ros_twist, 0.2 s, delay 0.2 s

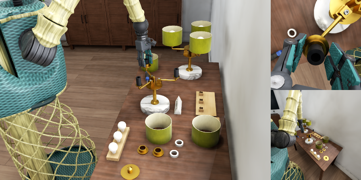R 647 -137 252, 3 -9 -100, -96 -28 -1, 50. Base. Camera 0 -1370 937, 35 77 -53, 89 -46 -7

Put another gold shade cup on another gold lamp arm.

twist: {linear: {x: 0.001, y: -0.001, z: 0.064}, angular: {x: 0.00, y: 0.00, z: 0.00}}
gripper: {position: 0.050}
cmd_vel: {linear: {x: 0.000, y: 0.000}, angular: {z: 0.00}}
